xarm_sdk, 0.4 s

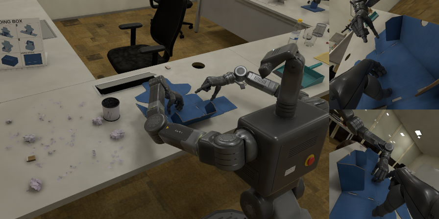R 584 -120 83, 16 51 -85, 25 81 53, 69, tips 15 -10 123, 15 104 124, 6 44 75, -10 40 67, -22 39 60. L 614 49 18, 0 -1 -100, -5 100 -1, 45, tips 15 -17 124, 21 -76 126, 4 -76 125, -13 -78 122, -28 -79 109. Base. Camera -370 760 963, 66 -43 -61, -51 -86 6
right.set_servo_cartesian([584.2, -119.5, 82.9, 147.9, -0.2, 162.7])
right.set_gripper_position(613)
right.move_thumb(15.0, -10.4, 123.0)
right.move_index(15.1, 104.1, 124.0)
right.move_middle(6.3, 43.6, 74.5)
right.move_ring(-10.3, 39.5, 67.1)
right.move_little(-21.7, 39.4, 59.7)
left.set_servo_cartesian([613.7, 48.8, 17.6, -179.7, 0.1, -177.0])
left.set_gripper_position(396)
left.move_thumb(15.4, -16.5, 124.5)
left.move_index(21.1, -76.5, 125.7)
left.move_middle(4.1, -76.1, 125.0)
left.move_ring(-12.8, -77.5, 122.0)
left.move_little(-27.6, -79.2, 109.3)
base.move(0.0, 0.0, 0.0)

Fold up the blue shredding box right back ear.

right.set_servo_cartesian([608.0, -128.5, 66.6, 154.5, -0.4, 161.3])
right.set_gripper_position(326)
right.move_thumb(14.9, 12.1, 111.2)
right.move_index(15.1, 80.4, 110.8)
right.move_middle(6.3, 43.3, 74.6)
right.move_ring(-10.3, 39.3, 66.8)
right.move_little(-21.4, 39.2, 60.2)
left.set_servo_cartesian([612.6, 50.8, 2.6, -180.1, -0.1, -177.2])
left.set_gripper_position(361)
left.move_thumb(9.3, -21.5, 123.5)
left.move_index(21.1, -77.4, 125.8)
left.move_middle(4.1, -76.0, 125.0)
left.move_ring(-12.8, -77.9, 121.9)
left.move_little(-27.6, -79.0, 109.3)
